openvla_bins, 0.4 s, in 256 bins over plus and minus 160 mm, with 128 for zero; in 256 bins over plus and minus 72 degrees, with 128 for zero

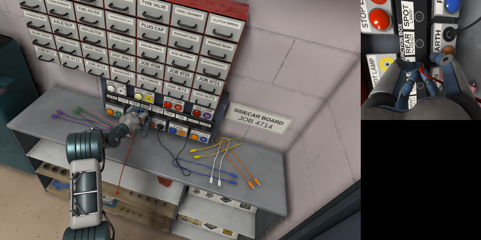R -187 -33 1148, 42 -45 79, -77 29 57, 6, tips 0 -13 157, 44 0 165, 0 12 156, -21 0 158. Base. Camera 1644, 14 -70 -70

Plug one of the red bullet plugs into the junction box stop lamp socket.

126 133 122 128 128 128 0 128 128 128 128 128 128 128 128 128 128 128 128 128 128 128
